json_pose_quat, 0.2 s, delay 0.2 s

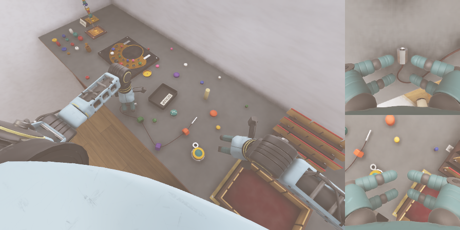R 367 -105 141, 40 13 -91, 21 -98 -5, 14, tips 19 -15 109, 19 15 109, -19 16 109, -19 -15 109. L 443 385 1, -3 5 -100, -85 -53 0, 24, tips 19 20 109, 19 -20 110, -19 -20 109, -19 20 109. Base. Head 22 60. Camera 115 25 675, 46 19 -87, 37 -93 0
{"right": {"position": [0.367, -0.105, 0.141], "rotation": [0.045, -0.971, -0.099, -0.212], "gripper": 0.014, "thumb": [0.019, -0.015, 0.109], "index": [0.019, 0.015, 0.109], "middle": [-0.019, 0.016, 0.109], "ring": [-0.019, -0.015, 0.109]}, "left": {"position": [0.443, 0.385, 0.001], "rotation": [0.012, -0.873, 0.486, 0.025], "gripper": 0.024, "thumb": [0.019, 0.020, 0.109], "index": [0.019, -0.020, 0.110], "middle": [-0.019, -0.020, 0.109], "ring": [-0.019, 0.020, 0.109]}, "base": [0.000, 0.000, 0.000], "head": [0.381, 1.048]}

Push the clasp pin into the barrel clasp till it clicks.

{"right": {"position": [0.282, -0.034, 0.140], "rotation": [0.048, -0.991, -0.007, -0.123], "middle": [-0.019, 0.015, 0.109]}, "left": {"position": [0.442, 0.385, -0.007], "rotation": [0.013, -0.873, 0.486, 0.025], "thumb": [0.019, 0.021, 0.109], "index": [0.019, -0.021, 0.109]}}
